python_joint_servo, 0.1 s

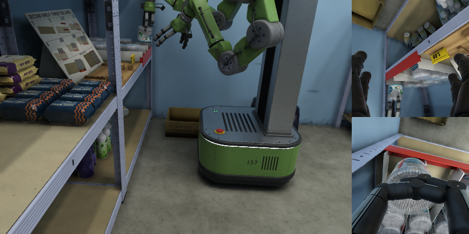R joints 31 28 70 23 119 153 -18, 558 -468 637, 11 -1 -99, -25 97 -4, 0, tips 18 27 95, 18 -4 118, -18 50 147, -18 -49 147. L joints -41 -23 56 112 132 133 27, 393 -85 610, 46 -43 -78, 79 59 14, 126, tips 18 74 147, 18 -74 147, -18 -74 147, -18 74 147. Torso joints 270. Base. Camera 296 1318 817, 4 -92 -39, -100 -5 3
right.servo_j([0.536, 0.485, 1.215, 0.402, 2.074, 2.664, -0.313])
right.gripper.move(0.000)
right.move_thumb(0.018, 0.027, 0.095)
right.move_index(0.018, -0.004, 0.118)
right.move_middle(-0.018, 0.050, 0.147)
right.move_ring(-0.018, -0.049, 0.147)
left.servo_j([-0.722, -0.409, 0.976, 1.951, 2.311, 2.321, 0.476])
left.gripper.move(0.126)
left.move_thumb(0.018, 0.074, 0.147)
left.move_index(0.018, -0.074, 0.147)
left.move_middle(-0.018, -0.074, 0.147)
left.move_ring(-0.018, 0.074, 0.147)
torso.move(0.270)
base.move(0.000, 0.000, 0.000)

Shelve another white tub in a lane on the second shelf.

right.servo_j([0.519, 0.770, 0.910, 0.317, 2.106, 2.578, -0.266])
right.move_thumb(0.018, 0.028, 0.099)
right.move_index(0.018, -0.011, 0.111)
right.move_middle(-0.018, 0.033, 0.147)
right.move_ring(-0.018, -0.033, 0.146)
left.servo_j([-0.721, -0.410, 0.975, 1.952, 2.312, 2.322, 0.475])
left.move_middle(-0.018, -0.073, 0.147)
